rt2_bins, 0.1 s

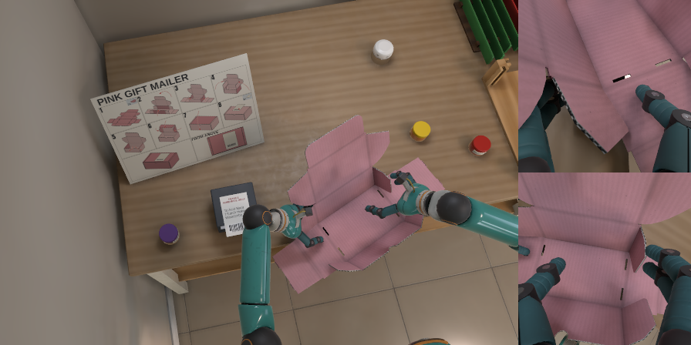R 545 -130 938, 52 26 -82, 44 -90 0, 95, tips 0 -57 146, 12 56 147, -12 55 146. L 555 51 837, -12 -69 -71, -98 18 -1, 76, tips 0 47 146, 12 -46 147, -12 -46 147. Base. Camera 308 310 2146, 32 -12 -94, -35 -94 0

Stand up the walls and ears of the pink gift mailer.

0 131 139 124 122 131 112 61 128 128 128 128 128 128 128 128 128 128 128 128 128 128 128 100 128 128 128 128 128 128 128 128 128 128 128 128
